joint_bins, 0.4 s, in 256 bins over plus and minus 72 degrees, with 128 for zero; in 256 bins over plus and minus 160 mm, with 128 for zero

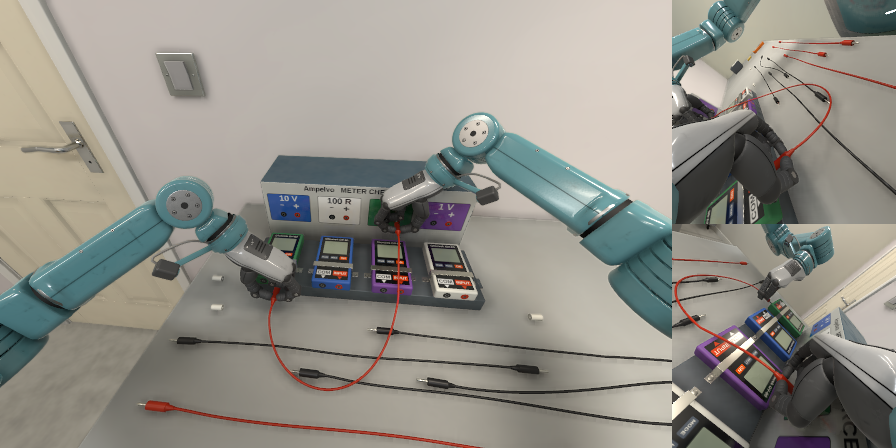R joints 94 20 -68 60 103 -78 -55, 613 -75 84, 5 0 -100, -2 100 0, 0, tips 19 36 105, 19 56 108, 7 45 63. L joints 65 44 -46 109 91 -82 -36, 466 144 31, 1 0 -100, -1 100 0, 0, tips 18 -36 105, 19 -56 108, 7 -45 63. Torso joints 217. Base. Head 6 38. Camera 192 9 424, 79 8 -61, 10 -100 0

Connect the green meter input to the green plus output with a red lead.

128 126 129 123 126 130 120 1 128 128 128 128 128 128 128 128 128 130 125 127 120 129 126 124 0 128 128 128 128 128 128 128 128 128 128 128 128 128 128 128
